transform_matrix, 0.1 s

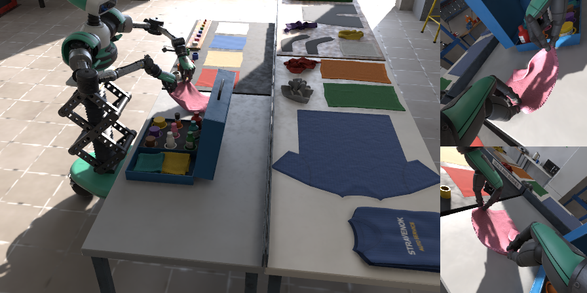R 468 -133 933, 1 13 -99, 92 39 6, 0, tips 14 40 125, 22 51 126, 8 52 126, -10 43 56, -22 42 51. L 515 34 905, -6 -12 -99, -70 71 -4, 0, tips 14 -39 125, 25 -52 126, 1 -50 125, -10 -41 57, -22 -42 51. Base. Camera 992 -2096 2002, -10 81 -58, 99 13 0
right matrix: -0.395 0.918 0.007 0.468 0.911 0.391 0.128 -0.133 0.115 0.057 -0.992 0.933; gripper: 0.000; thumb: 0.014 0.040 0.125; index: 0.022 0.051 0.126; middle: 0.008 0.052 0.126; ring: -0.010 0.043 0.056; little: -0.022 0.042 0.051
left matrix: -0.708 -0.703 -0.063 0.515 -0.694 0.710 -0.120 0.034 0.129 -0.041 -0.991 0.905; gripper: 0.000; thumb: 0.014 -0.039 0.125; index: 0.025 -0.052 0.126; middle: 0.001 -0.050 0.125; ring: -0.010 -0.041 0.057; little: -0.022 -0.042 0.051
base: 0.000 0.000 0.000

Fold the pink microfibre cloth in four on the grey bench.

right matrix: -0.353 0.936 -0.006 0.467 0.924 0.350 0.153 -0.130 0.145 0.048 -0.988 0.961; thumb: 0.018 0.069 0.112; index: 0.019 0.035 0.119; middle: 0.005 0.039 0.119; ring: -0.010 0.043 0.055; little: -0.021 0.042 0.051
left matrix: -0.623 -0.780 -0.064 0.502 -0.767 0.624 -0.149 0.043 0.157 -0.043 -0.987 0.932; thumb: 0.018 -0.067 0.112; index: 0.021 -0.038 0.120; middle: 0.005 -0.039 0.119; ring: -0.010 -0.043 0.056; little: -0.021 -0.042 0.051
